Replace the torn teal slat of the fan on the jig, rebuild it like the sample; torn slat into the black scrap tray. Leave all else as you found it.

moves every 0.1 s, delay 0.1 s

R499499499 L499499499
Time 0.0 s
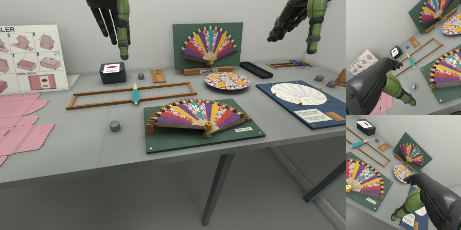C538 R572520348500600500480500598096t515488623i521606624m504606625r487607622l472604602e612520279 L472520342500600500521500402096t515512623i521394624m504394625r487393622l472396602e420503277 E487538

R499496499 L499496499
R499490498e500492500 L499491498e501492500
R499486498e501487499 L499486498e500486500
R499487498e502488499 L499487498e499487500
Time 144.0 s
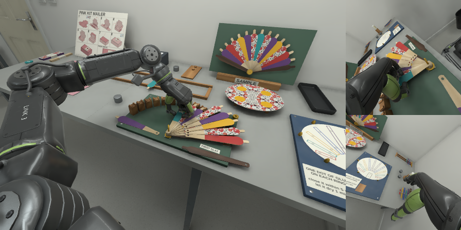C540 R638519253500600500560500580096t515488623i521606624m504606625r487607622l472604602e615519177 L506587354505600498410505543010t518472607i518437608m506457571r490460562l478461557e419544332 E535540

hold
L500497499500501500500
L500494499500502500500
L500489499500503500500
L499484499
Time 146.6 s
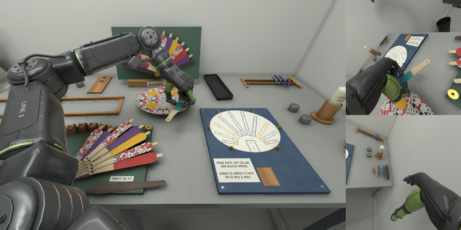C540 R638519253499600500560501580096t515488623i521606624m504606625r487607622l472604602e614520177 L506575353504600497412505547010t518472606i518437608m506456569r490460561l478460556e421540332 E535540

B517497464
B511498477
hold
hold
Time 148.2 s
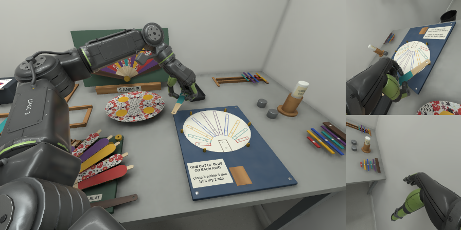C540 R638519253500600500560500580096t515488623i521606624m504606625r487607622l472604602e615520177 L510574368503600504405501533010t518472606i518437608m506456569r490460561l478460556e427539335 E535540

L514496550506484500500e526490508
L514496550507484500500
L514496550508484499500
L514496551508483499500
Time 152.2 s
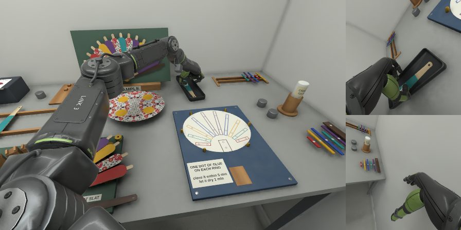C540 R638519253499600500560500580096t515488623i521606624m504606625r487607622l472604602e614519177 L522588416499596526402504482022t517479607i517427607m506456574r490460566l478461560e454543341 E535540

L499477499
L498466497500499499500
L495461493500497499500e493479496
L489469484500492499500
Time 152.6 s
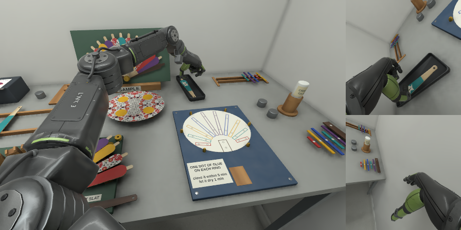C540 R638519253499600500560501580096t515488623i521606624m504606625r487607622l472604602e614519177 L521575415499596526402504480022t517479607i517427607m506456574r490460566l478461560e453536340 E535540

L483481475499487497500
L478490468498484496500
L476495463498482496500
L475499458498480495500
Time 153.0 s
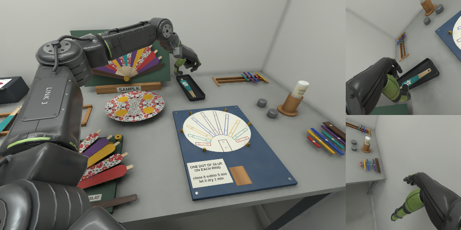C540 R638519253499600500560500580096t515488623i521606624m504606625r487607622l472604602e615519177 L512570402498597525410509458022t517479607i517427607m506456574r490460566l478461560e432531335 E535540

L475500456498479495500
L474499457498479495500e462502481
L474499458498479496500
L474499457497479496500
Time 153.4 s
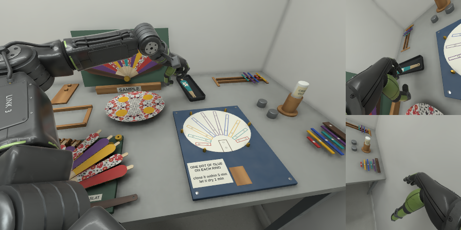C540 R638519253500600500560500580096t515488623i521606624m504606625r487607622l472604602e615520177 L501570384498597522428514432022t517479607i517427607m506456574r490460566l478461560e414533327 E535540

L474500457497479496500
L474499458498480497500
L474499460498480497500
L477499464498481498500
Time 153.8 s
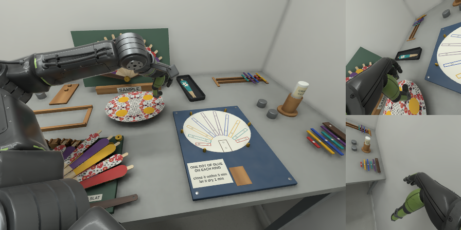C540 R638519253499600500560500580096t515488623i521606624m504606625r487607622l472604602e615520177 L491570368498598520450516415022t517479607i517427607m506456574r490460566l478461560e406538322 E535540

L482500471498485499500
L488500480498490500500
L494500491498495500500
hold
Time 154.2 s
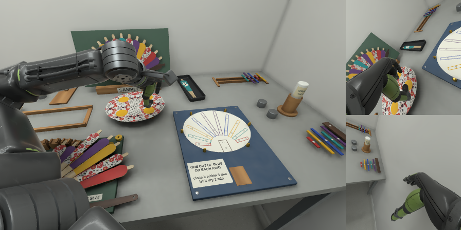C540 R638519253500600500560500580096t515488623i521606624m504606625r487607622l472604602e615520177 L484570357498598517469516406022t517479607i517427607m506456574r490460566l478461560e402542319 E535540

hold
L500499500
B499500503
B494502513
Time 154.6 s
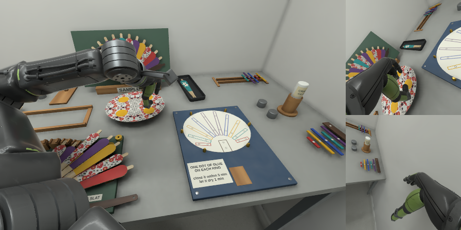C540 R638519253500600500560500580096t515488623i521606624m504606625r487607622l472604602e615520177 L484570357497599517468515406022t517479607i517427607m506456574r490460566l478461560e402541319 E535540

B487504528
B480505543
B475506555
B471507564
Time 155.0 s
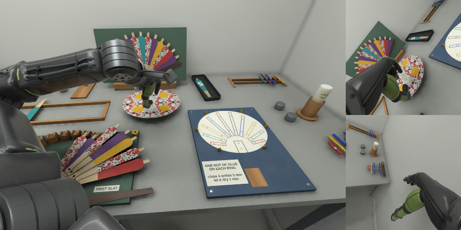C540 R638519253499600500559500580096t515488623i521606624m504606625r487607622l472604602e614520177 L483570356497599516468515406022t517479607i517427607m506456574r490460566l478461560e401541319 E535540

B469508569
B469508570
B470507567
B473506561
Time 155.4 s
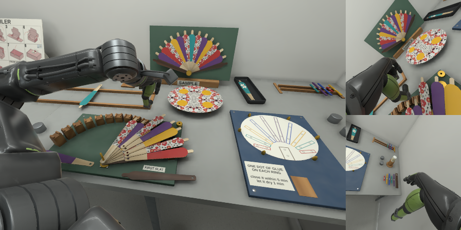C540 R638519253500600500560500580096t515488623i521606624m504606625r487607622l472604602e615520177 L484570357497599516468515406022t517479607i517427607m506456574r490460566l478461560e402541319 E535540

B477506551
B482505539
B489503524
hold
